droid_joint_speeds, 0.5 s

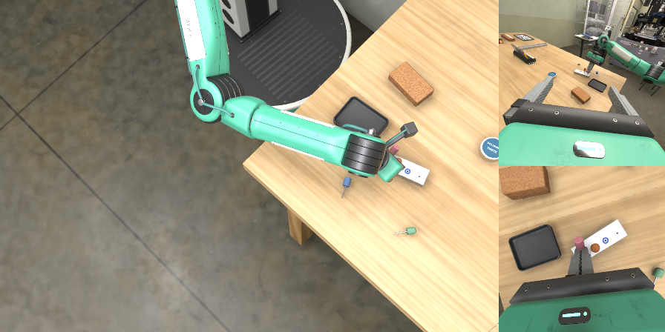R joints 56 29 -36 72 -107 98 -62, 713 -224 44, 0 44 -90, 100 0 0, 2. L joints 20 14 -2 141 -126 80 -9, 500 117 242, 64 -74 -21, -76 -65 -3, 110. Torso joints 600. Camera 935 -666 1349, -30 14 -94, 64 77 -9

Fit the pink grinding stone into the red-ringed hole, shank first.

[-0.01, 0.00, -0.01, -0.01, 0.00, -0.01, -0.01, 1.00, 0.00, 0.00, 0.00, 0.00, 0.00, 0.00, 0.00, 0.00, 0.000]
